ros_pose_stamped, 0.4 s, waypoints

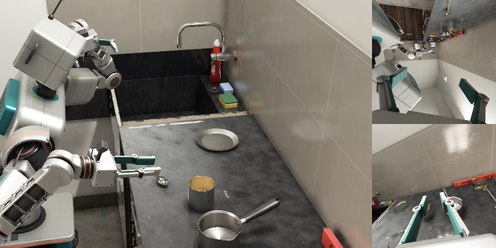R 495 -560 1132, 96 18 -21, 16 -98 -12, 37. L 388 86 1211, 23 -97 -7, 95 21 23, 144. Camera 316 -1832 2001, 19 85 -49, 98 -21 1
right_pose: {position: {x: 0.4946, y: -0.5600, z: 1.1318}, orientation: {x: -0.779, y: -0.027, z: -0.619, w: 0.096}}
right_gripper: {position: 0.0373}
left_pose: {position: {x: 0.3875, y: 0.0856, z: 1.2109}, orientation: {x: 0.518, y: 0.516, z: -0.358, w: 0.580}}
left_gripper: {position: 0.1440}

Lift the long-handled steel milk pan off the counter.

right_pose: {position: {x: 0.6401, y: -0.5337, z: 1.0409}, orientation: {x: -0.896, y: 0.102, z: -0.422, w: 0.093}}
left_pose: {position: {x: 0.3875, y: 0.0856, z: 1.2110}, orientation: {x: 0.518, y: 0.516, z: -0.358, w: 0.580}}
